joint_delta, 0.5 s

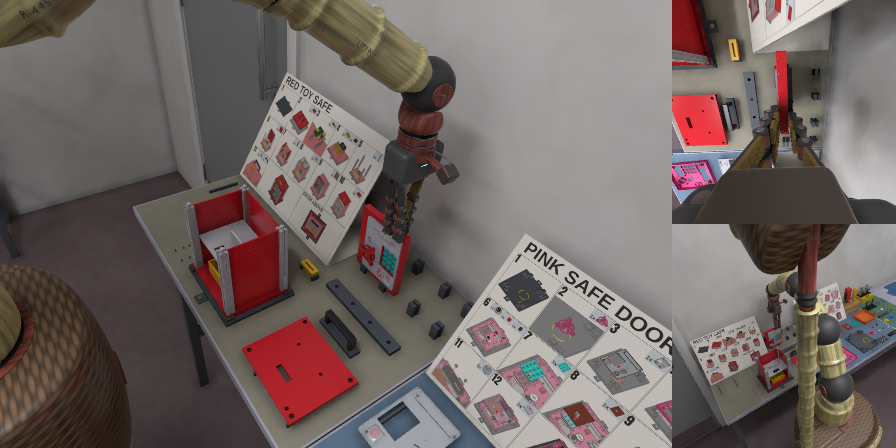R joints 10 29 29 66 0 56 -100, 716 -117 972, 1 0 -100, 100 0 1, 13. Torso joints 233. Base. Camera 207 -564 1514, 48 60 -63, 81 -58 7

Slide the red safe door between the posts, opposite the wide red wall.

R500463482511501545499487 B500500500
